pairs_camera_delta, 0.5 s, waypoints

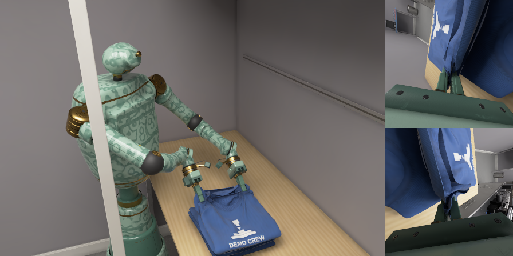R 38 314 1555, 35 90 -25, 22 -34 -91, 8. L 232 280 1612, 28 87 -40, -19 46 87, 8. Base. Camera 1072, -4 -91 -41

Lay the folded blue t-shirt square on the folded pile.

R: position x=-6 y=+26 z=+38 rotation rx=+0.1 ry=-0.6 rz=-0.5 grip=-2 | L: position x=-7 y=+26 z=+40 rotation rx=+0.0 ry=-0.4 rz=-0.2 grip=-3 | base forward=+0 left=+0 turn_left=+0.0
